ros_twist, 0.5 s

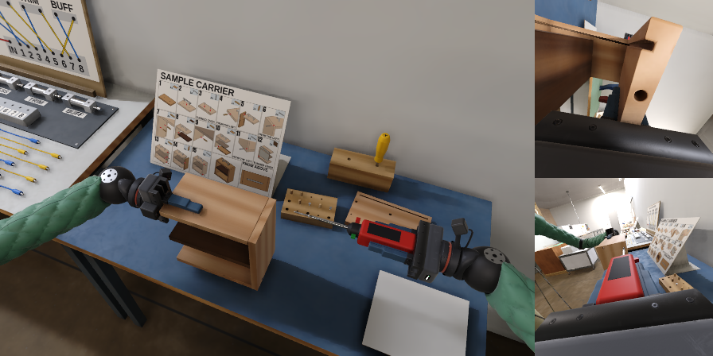R 655 -176 248, -1 100 -2, 100 1 1, 42. L 572 199 246, 2 -100 1, 0 1 100, 16. Base. Camera 180 -125 931, 60 24 -76, 38 -93 0

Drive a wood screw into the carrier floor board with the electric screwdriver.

right_twist: {linear: {x: -0.146, y: 0.037, z: -0.001}, angular: {x: 0.01, y: 0.01, z: -0.02}}
right_gripper: {position: 0.032}
left_twist: {linear: {x: 0.000, y: -0.001, z: 0.000}, angular: {x: 0.00, y: 0.00, z: 0.00}}
left_gripper: {position: 0.000}
cmd_vel: {linear: {x: 0.000, y: 0.000}, angular: {z: 0.000}}
